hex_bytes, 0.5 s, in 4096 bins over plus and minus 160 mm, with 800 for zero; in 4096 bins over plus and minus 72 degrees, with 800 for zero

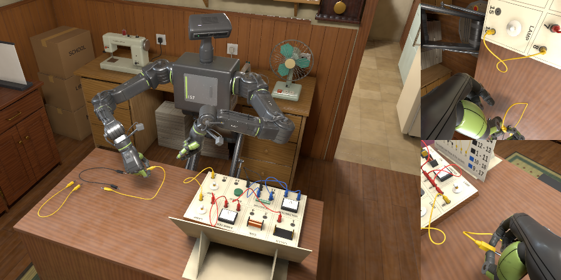R -240 926 1081, 47 80 37, 18 32 -93, 1, tips 17 35 106, 18 56 108, 7 45 63, -10 43 56, -22 42 51. L -104 854 1081, -75 59 -29, -33 -71 -62, 12, tips 16 -28 124, 15 -66 125, 7 -44 74, -10 -40 66, -22 -39 60. Base. Camera 1827, 1 58 82, 100 -1 0

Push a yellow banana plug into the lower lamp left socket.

9968898A38EA80C6FBFFF80080080080080080080080080080080080080080080073F79D9947DD75C868E0C800800800800800800800800800800800800800800800800800800
